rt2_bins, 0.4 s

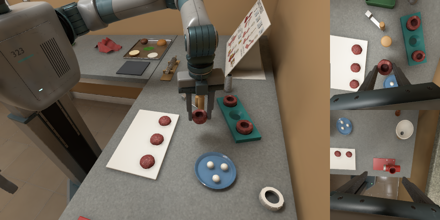R 463 -408 1182, 0 0 -100, 0 -100 0, 128. L 640 90 970, 0 0 -100, 92 38 -1, 52. Base. Camera 760 -346 1420, -37 64 -67, 91 40 -12

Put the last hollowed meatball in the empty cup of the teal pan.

0 128 128 128 128 128 128 0 179 184 121 129 128 117 158 128 128 128
